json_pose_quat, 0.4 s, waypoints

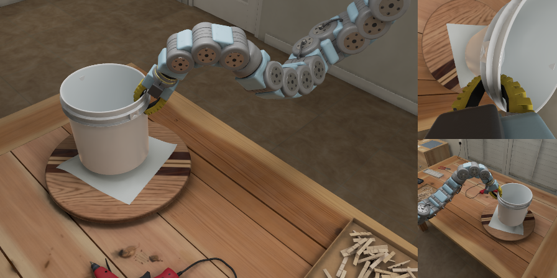R 238 -681 261, -17 -46 -87, -30 -82 49, 6. Base. Camera 1182 -626 979, -74 11 -66, 11 99 4
{"arm": {"position": [0.238, -0.681, 0.261], "rotation": [0.251, 0.952, -0.169, -0.044], "gripper": 0.006}, "base": [0.000, 0.000, 0.000]}

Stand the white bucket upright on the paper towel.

{"arm": {"position": [0.238, -0.681, 0.232], "rotation": [0.254, 0.951, -0.168, -0.047], "gripper": 0.000}}
